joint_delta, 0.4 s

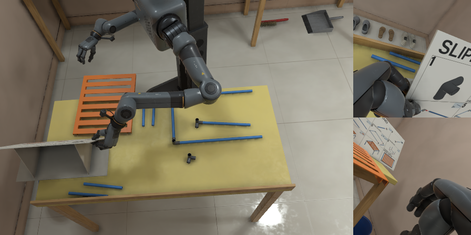R joints -28 22 -14 135 29 -30 -15, 465 -173 785, 52 26 -82, 74 35 58, 35, tips 16 21 123, 26 72 124, 6 72 124, -13 40 67. L joints -13 71 9 122 48 -57 133, 573 427 934, 68 -53 -50, -28 -82 49, 0, tips 17 -39 123, 24 -52 125, 6 -53 124, -14 -43 56. Torso joints 566. Base. Camera 453 1108 2051, -18 -47 -86, -89 46 -6

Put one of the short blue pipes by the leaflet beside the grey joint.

R500500500500500500500499t500500500i500500500m500501500r500500500 L513503487495497500506500t501501500i500499500m500499500r500500500 B500500500
